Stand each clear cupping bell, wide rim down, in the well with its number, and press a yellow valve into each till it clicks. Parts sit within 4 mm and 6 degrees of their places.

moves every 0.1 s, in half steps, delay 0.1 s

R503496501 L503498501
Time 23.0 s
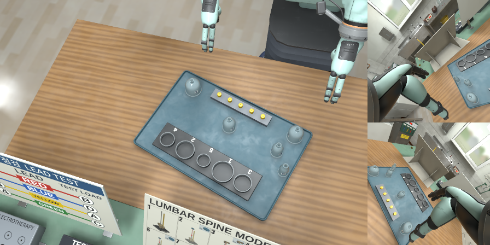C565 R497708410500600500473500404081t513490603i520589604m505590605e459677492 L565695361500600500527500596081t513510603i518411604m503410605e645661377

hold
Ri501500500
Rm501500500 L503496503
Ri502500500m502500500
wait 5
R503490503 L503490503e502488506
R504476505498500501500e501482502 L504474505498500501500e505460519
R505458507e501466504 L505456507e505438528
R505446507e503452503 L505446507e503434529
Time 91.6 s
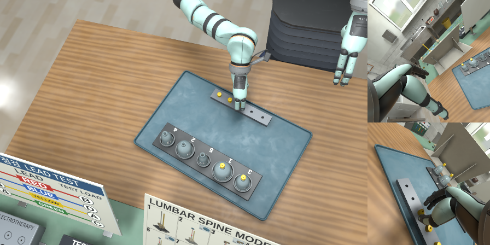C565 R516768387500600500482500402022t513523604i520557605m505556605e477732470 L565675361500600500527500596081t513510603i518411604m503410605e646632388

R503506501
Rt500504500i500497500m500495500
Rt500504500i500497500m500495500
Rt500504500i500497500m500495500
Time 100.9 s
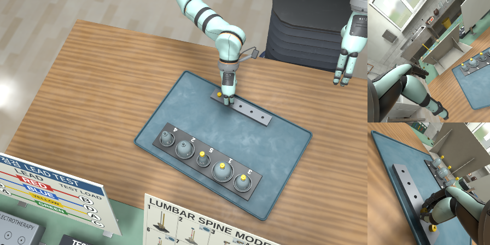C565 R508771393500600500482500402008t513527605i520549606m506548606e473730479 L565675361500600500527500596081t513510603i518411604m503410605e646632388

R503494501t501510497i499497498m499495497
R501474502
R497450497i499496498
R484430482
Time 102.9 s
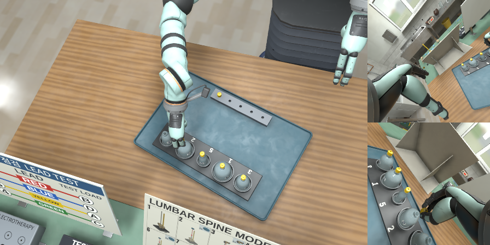C565 R471751351500600500482500402006t512529604i520548605m505547605e473713447 L565675361500600500527500596081t513510603i518411604m503410605e646631388

hold
hold
hold
R503496503
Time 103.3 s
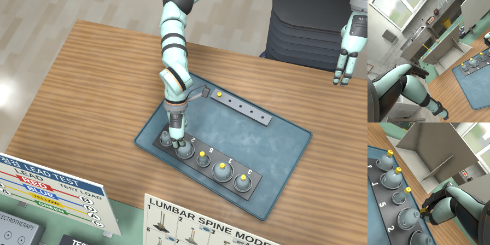C565 R471751351500600500482500402006t512529604i520548605m505547605e473714448 L565675361500600500527500596081t513510603i518411604m503410605e646631388

R505496502
hold
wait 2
R501498502
R501502502
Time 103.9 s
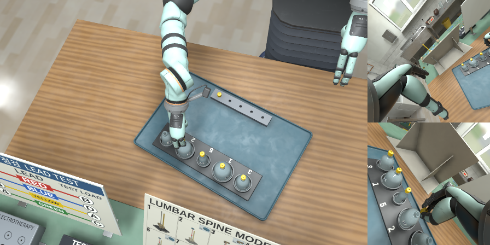C565 R471751351500600500482500402006t512529604i520548605m505547605e473714448 L565675361500600500527500596081t513510603i518411604m503410605e646631388

R501504502
R501506502
R503506501t501508498i498495498
R503506503
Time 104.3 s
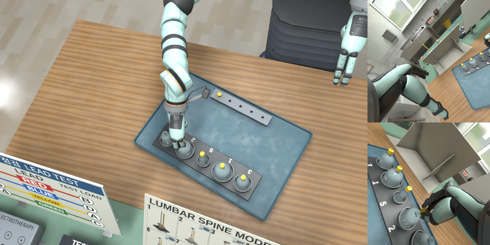C565 R471753351500600500482500402006t512529604i520548605m505547605e473714448 L565675361500600500527500596081t513510603i518411604m503410605e646631388

R501506504
R501506502
R503504501
R503506501t502509497
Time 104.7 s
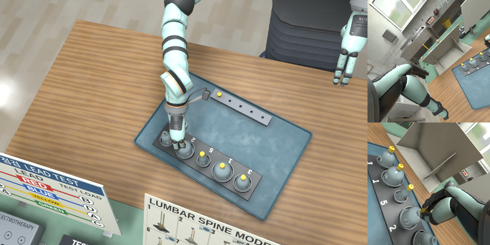C565 R471755351500600500482500402007t512529604i519548605m505547605e473715448 L565675361500600500527500596081t513510603i518411604m503410605e646631388

R501508502t502511496m500495498
R501510504t502512496i499494498
R503512503t501512496m500494498
R503514501i499493498
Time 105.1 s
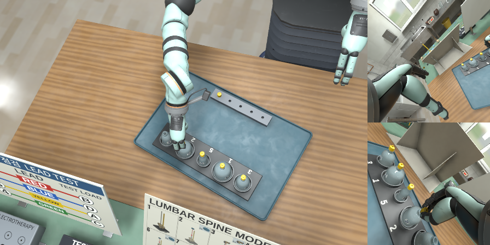C565 R471756351499600499482499402006t513529604i520549605m505547605e474715448 L565675361500600500527500596081t513510603i518411604m503410605e646631388

R503514501
hold
hold
R501500504t501509497i499495498m499495498
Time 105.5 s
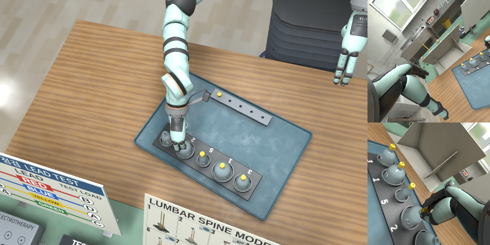C565 R471757351499600499482499402006t512529604i520548605m506547605e474716448 L565675361500600500527500596081t513510603i518411604m503410605e646632388

R501496504t500503499i500498499m500498499
Rt500499500i500501500m500501500
Rt500499500i500501500
Rt500498500i500502500m500502500
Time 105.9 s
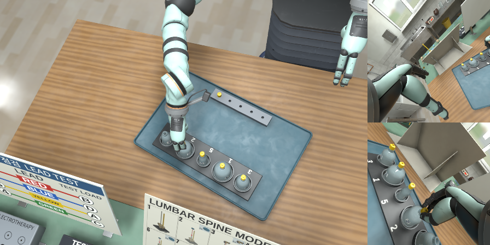C565 R471757351500600500482500402008t512528604i520549605m506548605e474716448 L565675360500600500527500596081t513510603i518411604m503410605e646632388

R503496501t500498500i500502500m500503500
Rt500495500i500506500m500508500
R503492501m500508500
R503474503m500505500
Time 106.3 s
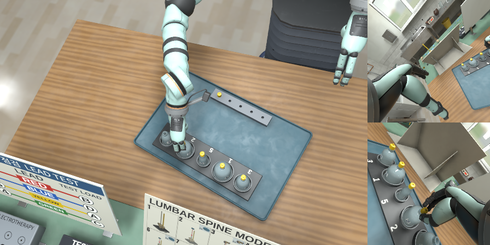C565 R471757351500600500482500402017t512524604i520554605m506554605e474716448 L565675361500600500527500596081t513510603i518411604m503410605e646631388

R505458507
R518452529
R534454553
R546468572
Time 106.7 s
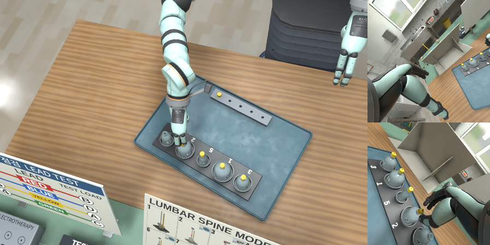C565 R473748355499600499482499402021t512522604i520556605m506557605e471714450 L565675361500600500527500596081t513510603i518411604m503410605e646631388

R552486583
R553496585
R553498585
R555502584
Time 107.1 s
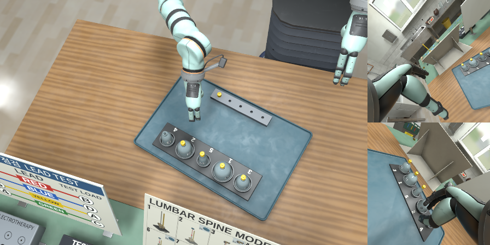C565 R484746373499600499481499402022t512522604i520556605m506557605e466714464 L565675361500600500527500596081t513510603i518411604m503410605e646631388

R555510584
R552522583
R550534577
R539548560
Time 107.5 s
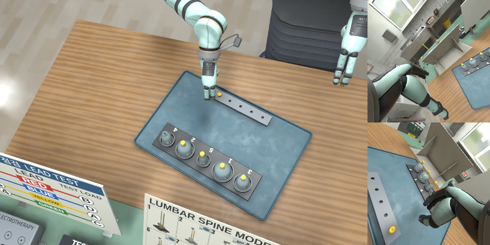C565 R494749389499600499482499402022t512522604i520556605m506557605e463715477 L565675361500600500527500596081t513510603i518411604m503410605e646632388

R526556539
R515548522
R506532510
R503516503
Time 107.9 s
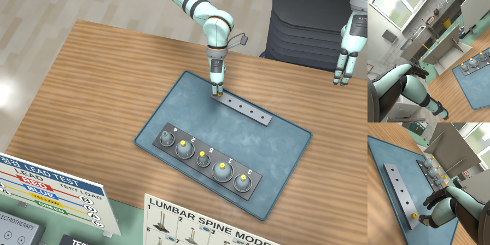C565 R500761398500600500482500402022t512522604i520556605m506557605e466720485 L565675361500600500527500596081t513510603i518411604m503410605e646632388

R503506501
hold
hold
hold
R503512501
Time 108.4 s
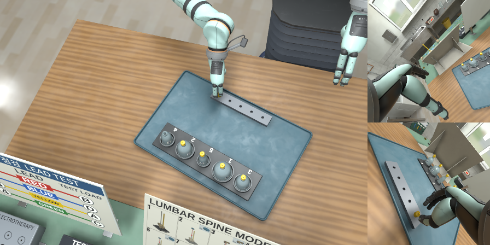C565 R500763398500600500482500402022t512522604i520556605m506557605e467722486 L565675361500600500527500596081t513510603i518411604m503410605e646632388

R503528501
R501530502
R503526501t501502501i500498500m500497500
R503514501t501504501i500495500m500495500
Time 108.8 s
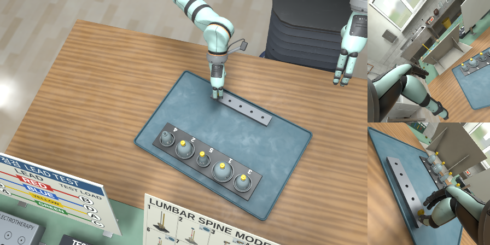C565 R500768398500600500482500402022t512522604i520556605m506557605e468724487 L565675361500600500527500596081t513510603i518411604m503410605e646632388

R501504502m500495500
Rt500505500i500495500m500494500
R503498501t500506500i500495500m500494500
Rt500506500i500495500m500494500
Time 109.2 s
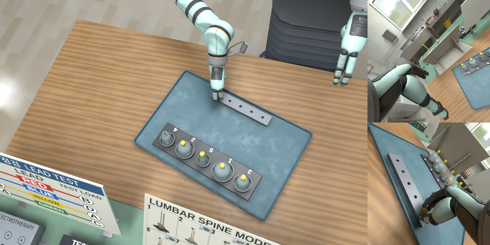C565 R500771398500600500482500402012t513526605i520551605m506551606e469725487 L565675361500600500527500596081t513510603i518411604m503410605e646632388

Rt500501500i499495500m500499500
Rt500505498i499498499m499497498
Rt501511496i499497498m499495497
Rt501514495i499495498m499494497
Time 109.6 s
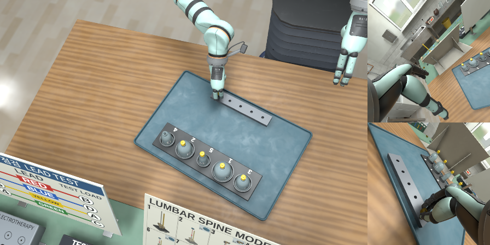C565 R500771398500600500482500402008t513528605i520548606m506548606e469725487 L565675361500600500527500596081t513510603i518411604m503410605e646632388

Rt501511497i499496499m500495498
R503486501i499495498
R501468502
R493448494
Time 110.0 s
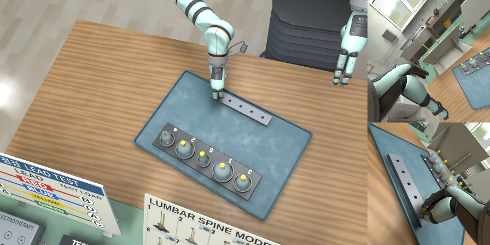C565 R500770398500600500482500402006t513530605i520549606m505548606e469725487 L565675361500600500527500596081t513510603i518411604m503410605e646632388

R484428482499500498500
R469426471
R453436458
R441452448
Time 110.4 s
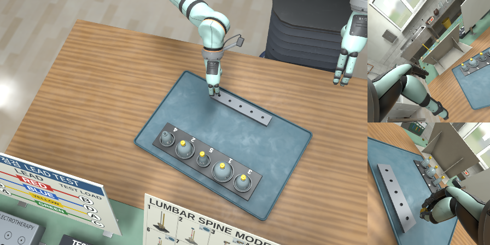C565 R496757395500600500482500402006t513530605i521549605m505548606e464717483 L565675361500600500527500596081t513510603i518411604m503410605e646632388

R434470442
R431480439
R431488439t501512496i498494498m500494497
R431494439t501513495m500493497
